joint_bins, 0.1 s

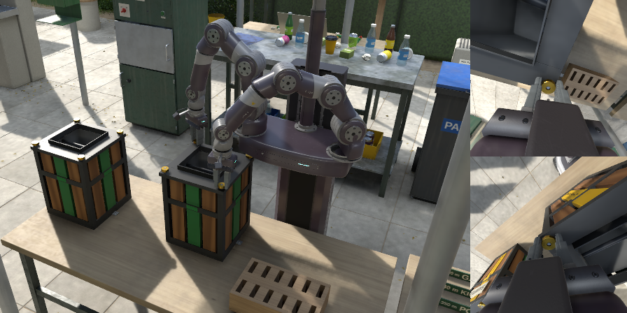R joints 90 3 38 123 0 16 114, 58 -437 373, 0 0 -100, 41 91 0, 28. L joints -57 33 26 80 1 40 -115, 299 -187 373, 0 -1 -100, -15 99 -1, 28. Torso joints 770. Base. Camera 1524 463 1323, -77 -38 -51, -45 89 2

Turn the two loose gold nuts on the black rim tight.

129 127 128 127 128 129 169 4 128 128 127 129 128 129 86 4 127 128 128 128
